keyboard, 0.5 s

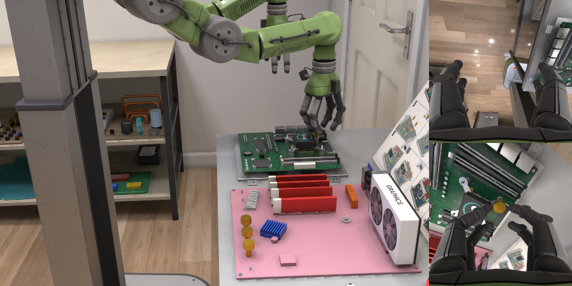R 263 519 1250, 1 100 -2, 85 1 52, 29, tips 19 -22 147, 18 23 147, -18 22 146, -18 -21 146. L 173 420 1534, 0 100 0, 6 0 -100, 126, tips 18 74 147, 18 -74 147, -18 -74 147, -18 74 147. Base. Camera 588, -2 41 91, 100 4 0

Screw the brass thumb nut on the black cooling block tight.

R> d2 r1 w1 q8 x1
